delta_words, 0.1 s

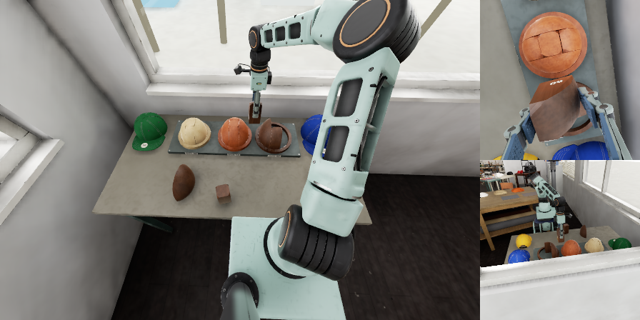R 71 504 602, 0 100 0, 0 0 100, 65. Base. Camera 729, 0 85 53, 100 0 0

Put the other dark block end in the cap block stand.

R right 59 up 3 away 23 cw 1 close 14 B500500500
